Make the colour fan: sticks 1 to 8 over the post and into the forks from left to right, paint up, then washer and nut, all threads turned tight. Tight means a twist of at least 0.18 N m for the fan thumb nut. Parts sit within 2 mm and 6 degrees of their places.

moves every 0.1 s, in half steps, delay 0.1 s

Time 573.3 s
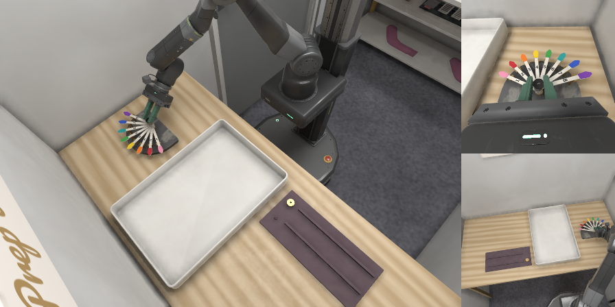C560 R400736425450559437422500562021e485625465

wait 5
R501498499
hold
R501502499
R503506500
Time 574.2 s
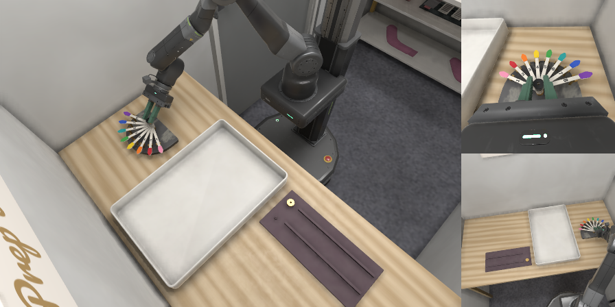C560 R400736425450559437422500562021e485625465

R503508500
R503510500
R503510500
R503510500
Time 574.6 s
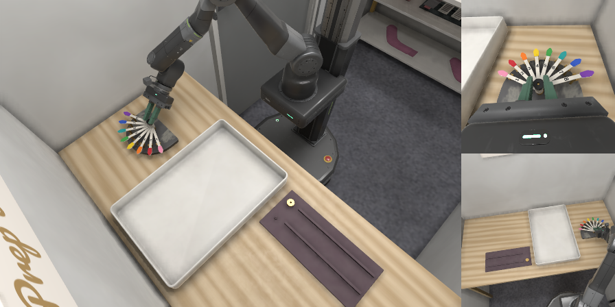C560 R400738425450559437422500562021e484626465

R503508500
R503508500
hold
hold
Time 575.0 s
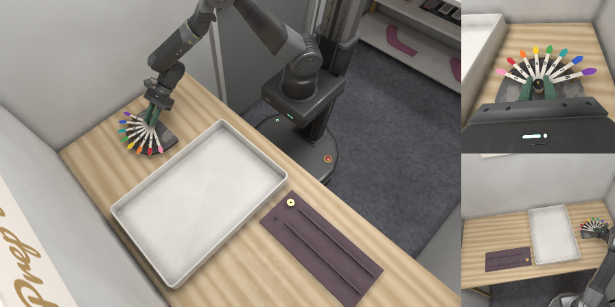C560 R400741425450559437422500562021e482627465

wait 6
R504498499500500500512
hold
hold
hold
hold
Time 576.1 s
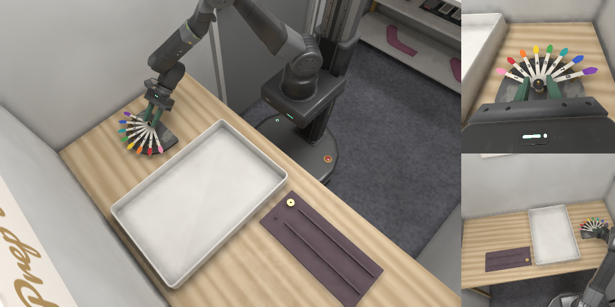C560 R400741425450559437422500562033e482627465

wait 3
R504466499500500500503
R514438492500498500500
R545434472503490497500
R574450453507480493500
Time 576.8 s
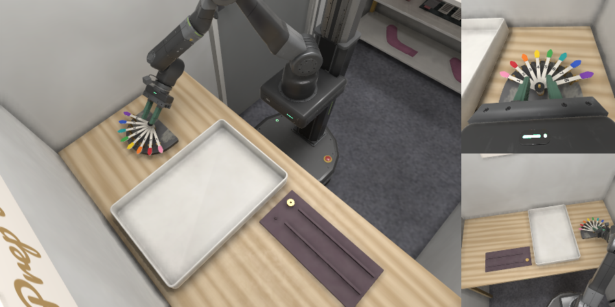C560 R402732424451559436421500561036e490621463

R591468442512472492500
R598486438513468491500
R598498438514466492500
R597500439516466493500
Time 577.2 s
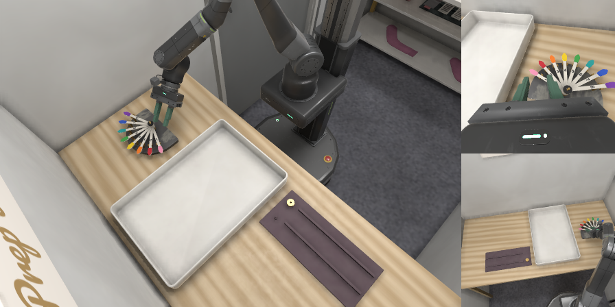C560 R421727411469568433410501543036e501614457

R595498441516466493500
R595498444516464493500
R591500445517464495500
R589500446516464496500
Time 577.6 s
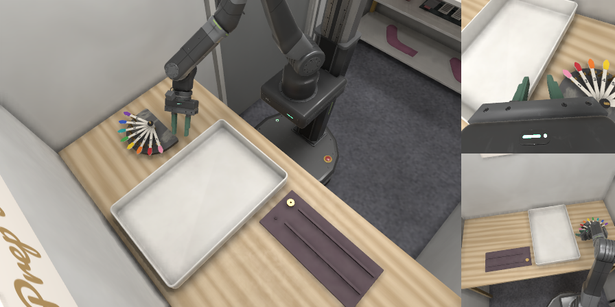C560 R441727398489576436402501519036e509611451

R588500448517464498500
R587500449516464499500
R584500449517466501500
R582500450517466501500
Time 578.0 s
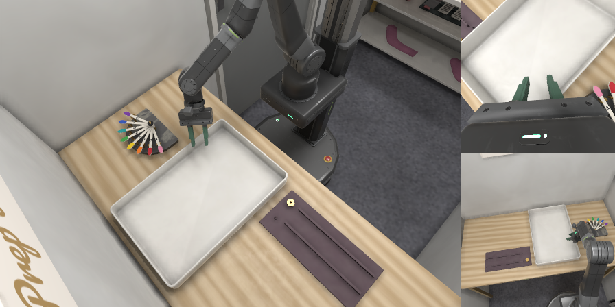C560 R460728387506584446400502493036e517610444

R582500450516464502500
R582500453515464505500
R581498454515466505500
R581498454515466505500
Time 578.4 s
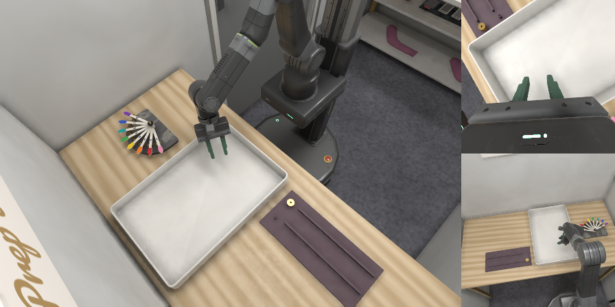C560 R477728376516590460406502467036e524610437

R578500454515466508500
R578500454515466508500
R578500454514466509500
R579502456514466512500
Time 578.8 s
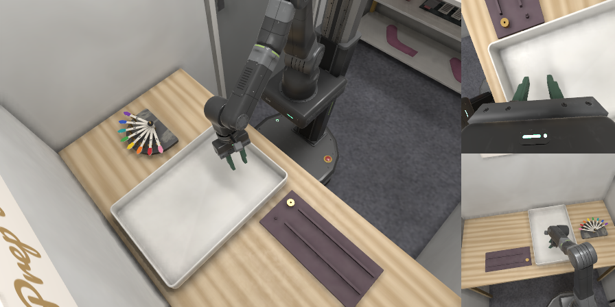C560 R494728366519595476417502445036e531610430

R581502454514466512500
R581502454514466512500
R579506456512466513500
R581512454509468516500
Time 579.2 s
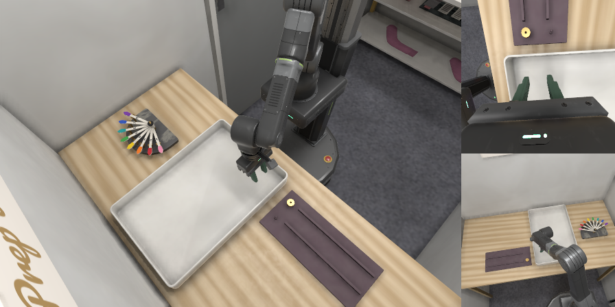C560 R511729355514599490433502425036e540612422

R582522453508468517500
R579532453508470517500
R568550461507476513500
R552562471503484509500
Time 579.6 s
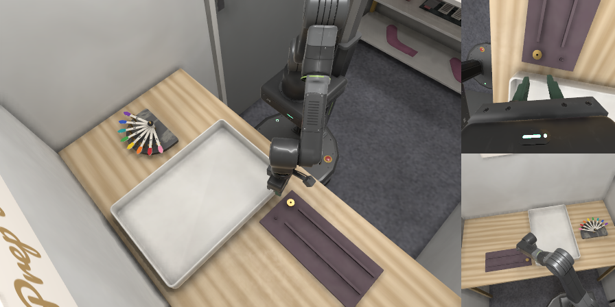C560 R528735345503600500452501412036e550618411

R530560485498490504500
R513548496
R501526501
hold
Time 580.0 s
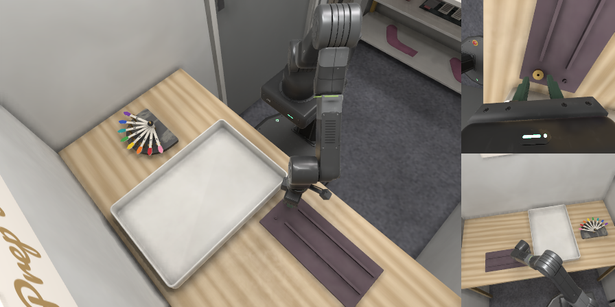C560 R534747342500600500458500409036e552623404

R500498503
hold
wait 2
R498498504
hold
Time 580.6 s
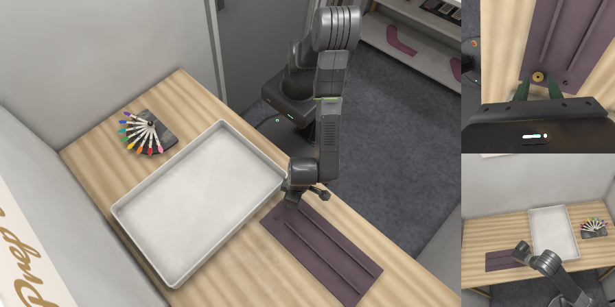C560 R534747342500600500458500409036e552623405

hold
hold
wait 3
R500516503
R500532503
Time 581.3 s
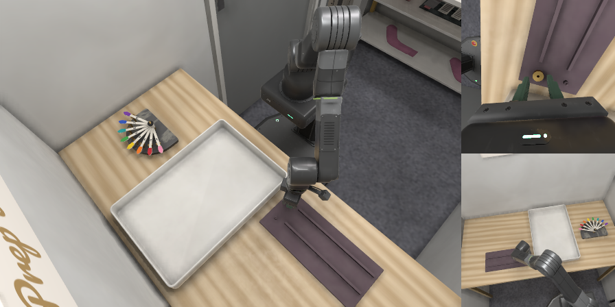C560 R534748342500600500458500409036e552623404

R499534501
R499524501
R500512503500500500500
hold
